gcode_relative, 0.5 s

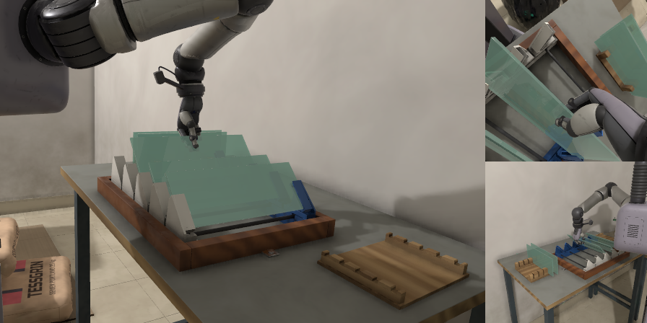R 355 -170 935, -28 -64 -72, 38 61 -70, 0, tips 12 33 103, 20 42 105, 5 44 105, -8 36 47. Base. Camera -372 -753 1113, 83 51 -22, 54 -84 7

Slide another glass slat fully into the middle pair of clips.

G91 G1 X-8.8 Y-19.6 Z-22.6
M100 (thumb) 0.9 -1.0 0.9
M100 (index) 0.2 -1.3 -0.8
M100 (middle) -0.2 -0.1 -1.0
